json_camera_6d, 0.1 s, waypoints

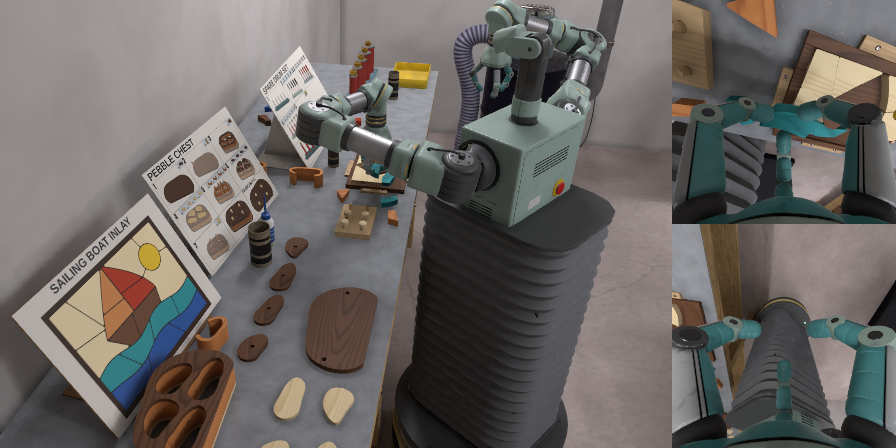R 488 -415 1987, 0 83 55, 84 30 -45, 55, tips 0 -35 137, 31 18 137, -31 18 137. L 113 -159 1876, 0 84 54, -59 -44 68, 30, tips 0 24 133, 18 -10 133, -20 -12 133. Base. Camera 981, 0 -83 -55
{"right": {"position": [0.488, -0.415, 1.987], "rotation": [0.537, -0.468, 0.702, 0.843, 0.296, -0.449], "gripper": 0.055, "thumb": [0.000, -0.035, 0.137], "index": [0.031, 0.018, 0.137], "middle": [-0.031, 0.018, 0.137]}, "left": {"position": [0.113, -0.159, 1.876], "rotation": [-0.809, 0.320, -0.493, -0.588, -0.440, 0.679], "gripper": 0.030, "thumb": [0.000, 0.024, 0.133], "index": [0.018, -0.010, 0.133], "middle": [-0.020, -0.012, 0.133]}, "base": [0.000, 0.000, 0.000]}

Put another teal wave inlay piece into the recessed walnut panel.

{"right": {"position": [0.488, -0.415, 1.988], "rotation": [0.537, -0.463, 0.705, 0.843, 0.286, -0.455], "gripper": 0.054, "thumb": [0.000, -0.035, 0.137], "index": [0.031, 0.018, 0.137], "middle": [-0.031, 0.018, 0.137]}, "left": {"position": [0.172, -0.217, 1.993], "rotation": [-0.799, 0.335, -0.499, -0.601, -0.446, 0.663], "gripper": 0.015, "thumb": [0.000, 0.022, 0.132], "index": [0.016, -0.010, 0.132], "middle": [-0.017, -0.008, 0.131]}, "base": [0.000, 0.001, -0.001]}
